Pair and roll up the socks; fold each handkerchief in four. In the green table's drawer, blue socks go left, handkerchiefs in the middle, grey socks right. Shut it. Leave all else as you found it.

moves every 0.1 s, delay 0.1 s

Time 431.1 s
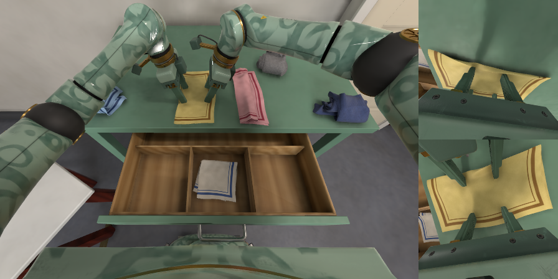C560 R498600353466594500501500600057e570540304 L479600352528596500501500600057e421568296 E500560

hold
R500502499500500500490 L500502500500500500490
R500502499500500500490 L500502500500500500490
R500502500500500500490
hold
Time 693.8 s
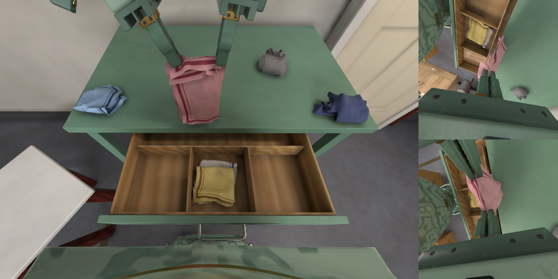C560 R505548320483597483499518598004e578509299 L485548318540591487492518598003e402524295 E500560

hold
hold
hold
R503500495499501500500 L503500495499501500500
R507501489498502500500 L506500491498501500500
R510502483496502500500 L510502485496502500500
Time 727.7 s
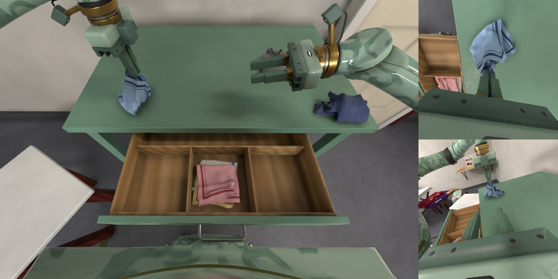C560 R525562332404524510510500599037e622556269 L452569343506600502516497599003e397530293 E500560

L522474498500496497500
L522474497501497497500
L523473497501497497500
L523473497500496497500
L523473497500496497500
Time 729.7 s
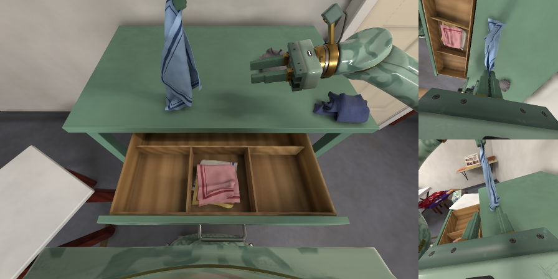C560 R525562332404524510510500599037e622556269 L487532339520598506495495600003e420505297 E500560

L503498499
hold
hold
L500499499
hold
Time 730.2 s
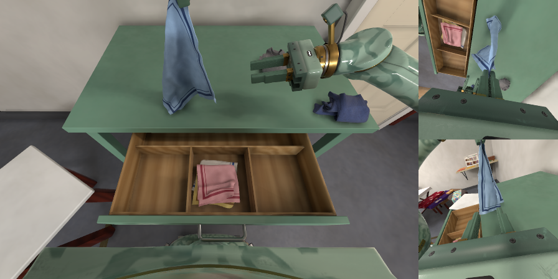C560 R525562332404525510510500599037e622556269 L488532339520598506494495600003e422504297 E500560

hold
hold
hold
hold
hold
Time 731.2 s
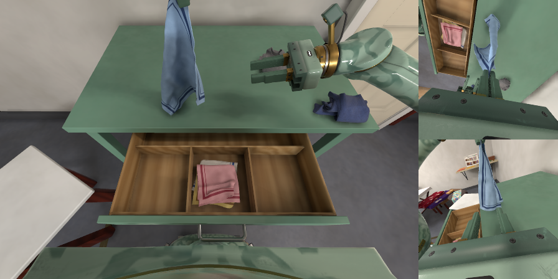C560 R525562332404525510510500599037e622556269 L488532339520598506494495600003e422504297 E500560

hold
hold
hold
hold
hold
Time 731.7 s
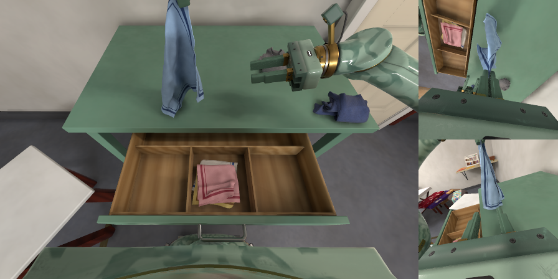C560 R525562332404525510510500599037e622556269 L488532339520598506494495600003e422504297 E500560

hold
hold
hold
hold
hold
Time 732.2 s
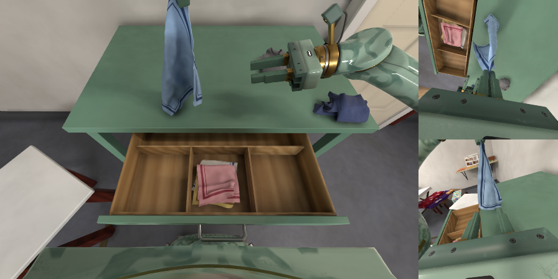C560 R525562332404525510510500599037e622556269 L488532339520598506494495600003e422504297 E500560

hold
hold
hold
hold
hold
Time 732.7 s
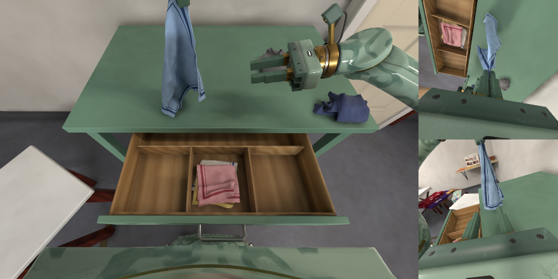C560 R525562332404525510510500599037e622556269 L488532339520598506494495600003e422504297 E500560

hold
hold
hold
hold
hold
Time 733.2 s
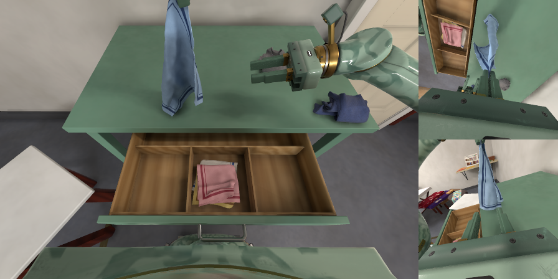C560 R525562332404525510510500599037e622556269 L488532339520598506494495600003e422504297 E500560

hold
hold
hold
hold
hold
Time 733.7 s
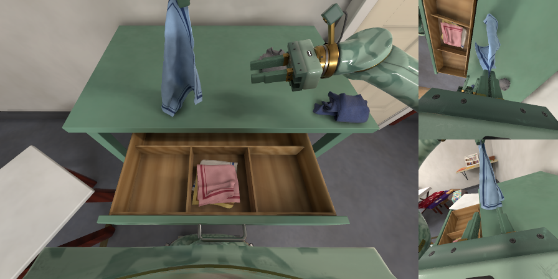C560 R525562332404525510510500599037e622556269 L488532339520598506494495600003e422504297 E500560

hold
hold
hold
hold
hold
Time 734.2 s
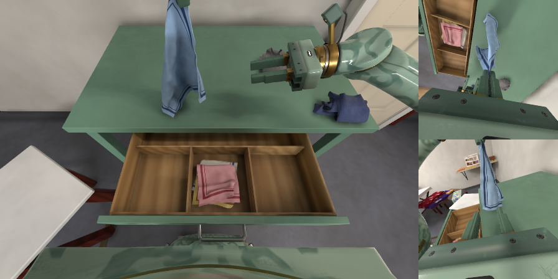C560 R525562332404525510510500599037e622556269 L488532339520598506494495600003e422504297 E500560

hold
hold
hold
hold
hold
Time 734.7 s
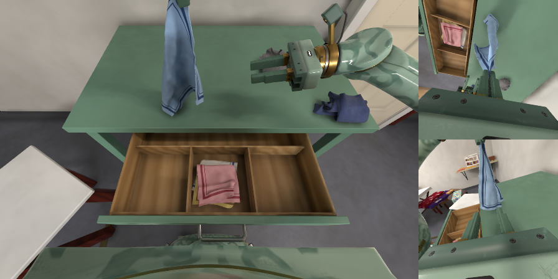C560 R525562332404525510510500599037e622556269 L488532339520598506494495600003e422504297 E500560

hold
hold
hold
hold
hold
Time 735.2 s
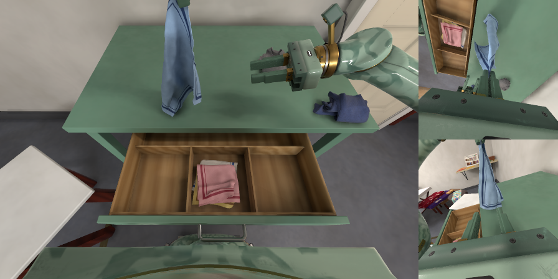C560 R525562332404525510510500599037e622556269 L488532339520598506494495600003e422504297 E500560

hold
hold
hold
hold
hold
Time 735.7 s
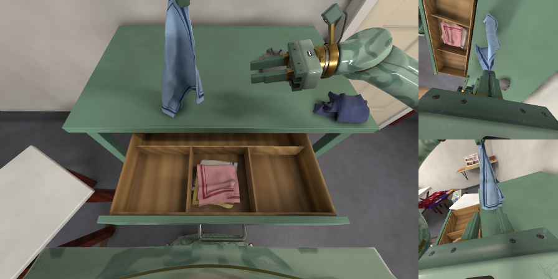C560 R525562332404525510510500599037e622556269 L488532339520598506494495600003e422504297 E500560

hold
hold
hold
R499500500500501500500 L500499499500496500500
R498502500 L500499499500493499500
R497504499500501501500 L499499499500490499500
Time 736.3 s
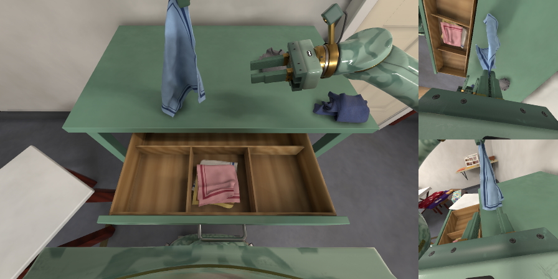C560 R525563333404524511511500599037e622556269 L488532339520598507490495599003e421504297 E500560

R496504499500501501497 L499499499500487499500
R496504500501502501500 L499499498500485500500
R496505499 L499499498500485500500
R497505499500501500500 L499499499500486499500
R496505500500502500500 L499499499500486499500
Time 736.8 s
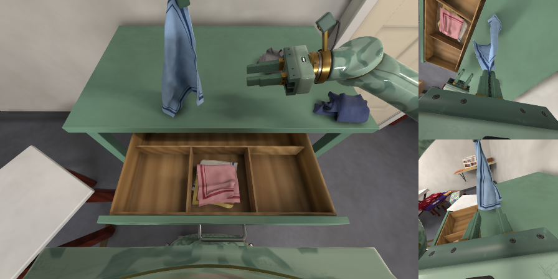C560 R523565333404523513513500599034e622558269 L488532339519598512466495594003e419501295 E500560

R496505500500502501500 L499499499500486500500
R496505499 L499499498500486500500
R496505500500501501500 L499499498500486499500
R496505500501502501500 L499499499500486499500
R496504499 L499499499500485499500
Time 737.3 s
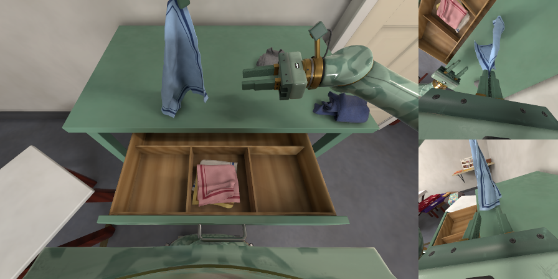C560 R520569333404522516516500599034e621560269 L487532338516597517442496581003e419498293 E500560

R497504499500502500500 L499498498500485500500
R496505499 L498499498499486500500
R496505500500502501500 L499499498500486499500
R496505500 L499499499500486499500
R496505500500501501500 L499499499500486500500
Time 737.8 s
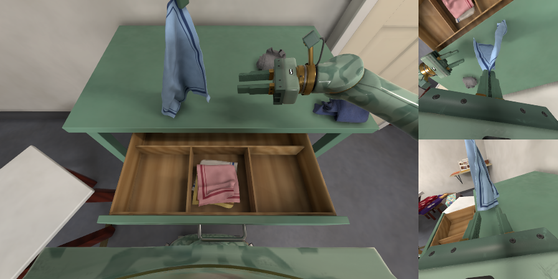C560 R518572333404521519519500598034e620562269 L487531338512597520422497563003e419494291 E500560

R496505499500501501500 L499499498500486500500
R496505500501502501500 L499499498500485499500
R496504500 L499499498500485499500
R496505499500502500500 L499499498499486499500
R496505499 L498499498499486500500
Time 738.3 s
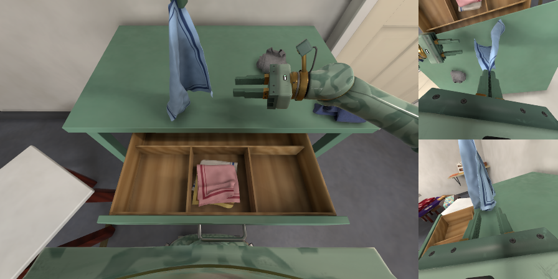C560 R516574333404519521522500598034e619564269 L486531337508597523408498539003e421490288 E500560

R496505499500501501500 L498499498500486500500
R496505500500501501500 L499499498500486500500
R496505500500502501500 L499499499500486499500
R497505500 L499499499500485499500
R497505499500502500500 L498499498500486500500
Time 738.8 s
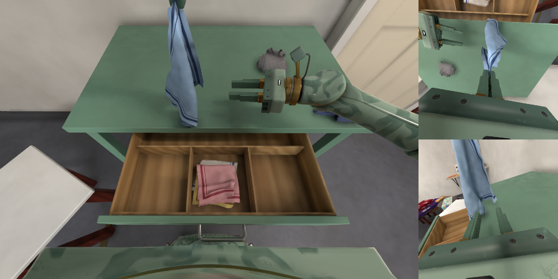C560 R514578333405518524525500597034e618566269 L485531337503597524401499513003e423486286 E500560

R497503499 L499499498500489500500
R498502499 L499499498500492500500e502499500
R499501500 L499499499500495500500
hold
hold
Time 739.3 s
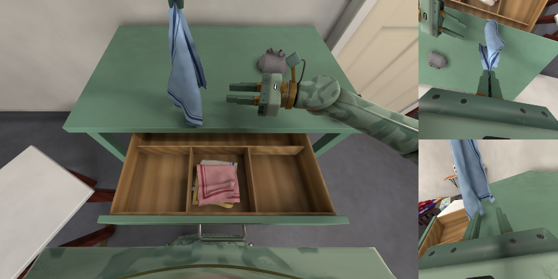C560 R513580333405518525526500597034e618567269 L485531337499597524400500497003e424485286 E500560

hold
hold
hold
hold
hold
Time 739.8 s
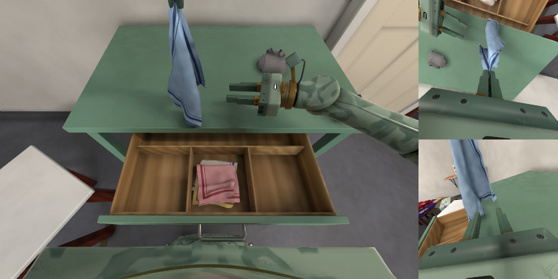C560 R513580333405518525526500597034e618567269 L485531337499597524400500497003e424485286 E500560

hold
hold
hold
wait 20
R497499502501501501500
R493498505
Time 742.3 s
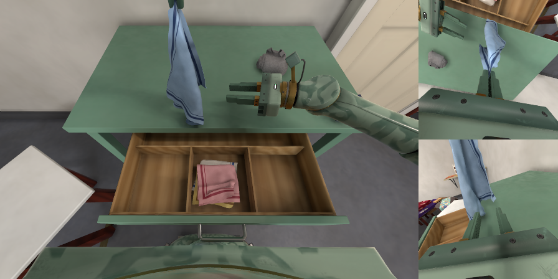C560 R513580334405518526526500597034e617567269 L485531337499597524400500497003e424485286 E500560

R489498508500501500500 L500500499
R487498510500502500500e492494515
R485498510500503500500e492495515
R485498509e491497513
R485499508500502500500
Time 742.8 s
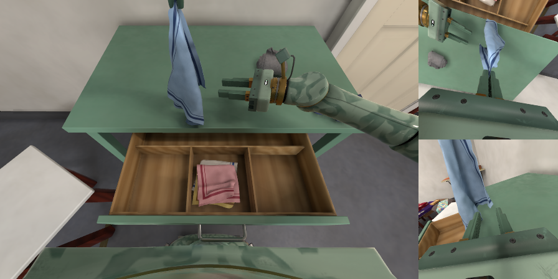C560 R507578338406517529529500596034e614566274 L485531336499597524400500497003e424485285 E500560

R485500507500502500500
R484500506
R484501506
R484502506
R484503504
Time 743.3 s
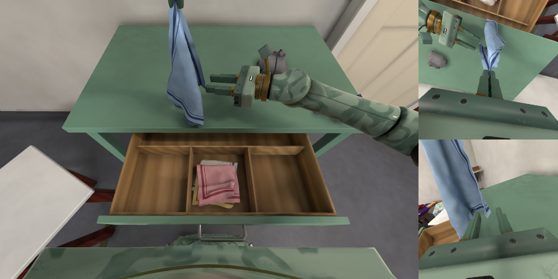C560 R498579342406517530531500595034e606566282 L485531336499597524400500497003e424485285 E500560

R487503504
R491502502
R495501501
hold
hold
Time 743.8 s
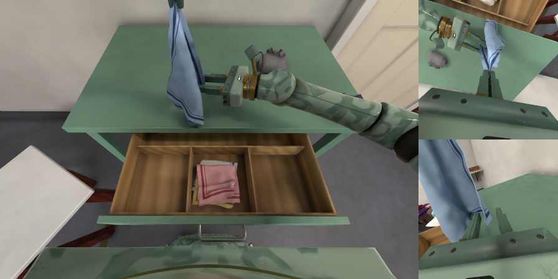C560 R492580344406517531531500595034e603566285 L485531336499597524400500497003e424485285 E500560

R500499499
hold
hold
R500499499500500500466
hold
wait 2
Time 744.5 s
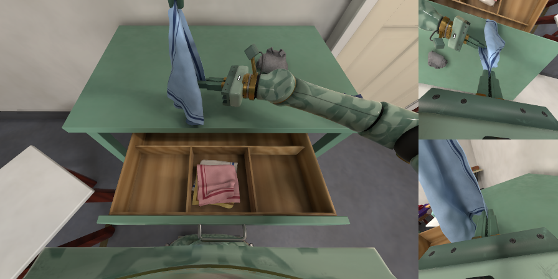C560 R492580344406517531531500595002e603566285 L485531336499597524400500497003e424485285 E500560

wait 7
R501496499499500498500 L494500499501502500500
R502491499499499495500 L487500498501504500500
R503485499498498492500 L479502497501506499500
R503482499497498490500 L474504497501508499500
R503479500496498489500 L472506497502509500500
